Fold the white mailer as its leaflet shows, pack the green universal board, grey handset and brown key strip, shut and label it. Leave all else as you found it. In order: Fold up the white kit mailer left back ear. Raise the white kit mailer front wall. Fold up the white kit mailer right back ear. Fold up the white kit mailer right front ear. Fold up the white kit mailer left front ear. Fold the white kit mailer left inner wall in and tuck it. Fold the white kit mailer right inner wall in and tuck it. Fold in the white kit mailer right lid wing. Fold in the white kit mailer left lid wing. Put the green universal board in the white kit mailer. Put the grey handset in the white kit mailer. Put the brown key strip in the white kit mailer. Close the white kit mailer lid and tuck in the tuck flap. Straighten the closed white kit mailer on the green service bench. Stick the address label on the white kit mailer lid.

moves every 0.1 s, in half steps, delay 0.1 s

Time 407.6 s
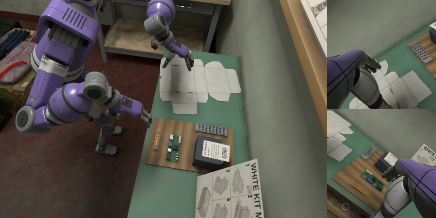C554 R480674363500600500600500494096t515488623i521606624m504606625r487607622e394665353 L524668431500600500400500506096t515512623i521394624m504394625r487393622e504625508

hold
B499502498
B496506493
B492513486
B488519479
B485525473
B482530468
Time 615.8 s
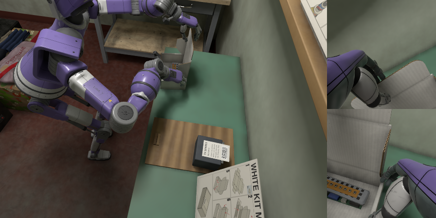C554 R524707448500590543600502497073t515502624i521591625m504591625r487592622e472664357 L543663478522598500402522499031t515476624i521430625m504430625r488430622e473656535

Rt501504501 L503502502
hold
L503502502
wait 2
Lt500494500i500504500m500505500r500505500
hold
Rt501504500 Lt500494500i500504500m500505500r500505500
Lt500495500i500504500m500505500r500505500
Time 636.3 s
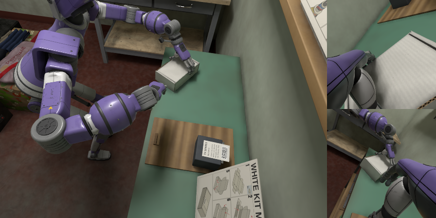C554 R499680392506598516533482593072t515503624i521590626m504590625r487592622e427641326 L536714480500600501432499574096t516536607i521375611m504375612r487378612e461674543

L513504492498544499500
L513504492498542499500
L513504492498542499500
L512504491498542499500
L510504490498542499500
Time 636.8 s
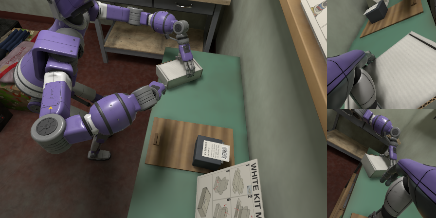C554 R499680392506598516533482593072t515503624i521590626m504590625r487592622e427641326 L539714478500600500464500593096t516536607i521376611m504375612r487378612e467671536

L510504490498542499500
L510504490500544500500
L510504490499542502500
L509504492499538502500
L508504493498534499500
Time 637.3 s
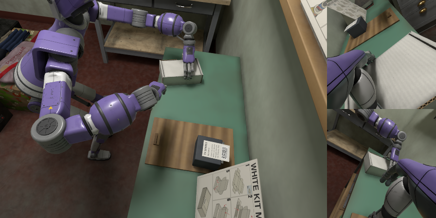C554 R499680392506598516533482593072t515503624i521590626m504590625r487592622e427641326 L542714476500600501498499600096t516536607i521376611m504375612r487379613e475667523

L505506494498526499500
L501504496498518499500
hold
L500506500499504502500
hold
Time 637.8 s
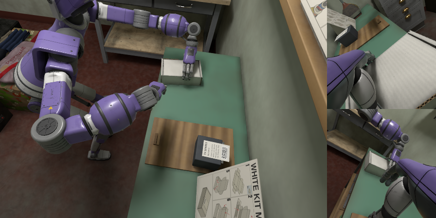C554 R499680392506598516533482593072t515503624i521590626m504590625r487592622e427641326 L543714475501600501513499599096t516536607i521375611m504375612r487379613e478663515

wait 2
Lt499498501i500502501
Lt499500500i500500501
Lt500501499i500499499m500499499r500499499
Li500498498m500498498r500498498
Lt499500500m500498498
Lr500498499
L497490500
L497468500
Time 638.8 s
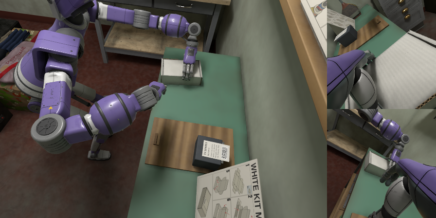C554 R499680392506598516533482593072t515503624i521590626m504590625r487592622e427641326 L543714475500600501513499599096t517537606i521373609m504373610r487377611e479662513

L498444499
L499428494497500500500i500498498m500498498r500495495
L497424475492498501500m500497498r500493493e503472510
L493432447483496502500i500498498e502484504
L488442426476496502500e498500499
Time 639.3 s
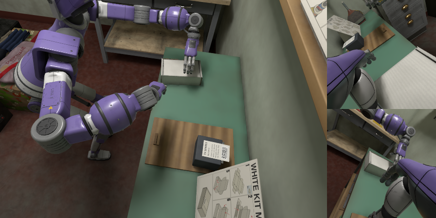C554 R499680392506598517533482593072t515503624i521590626m504590625r487592622e427641326 L542698471500600496513503599096t516537606i522371607m504371608r487371606e479658516

L485444414473496502500
L484442412472496504500
L483444409470496503500
L485446414470494503500
L486448416473494502500
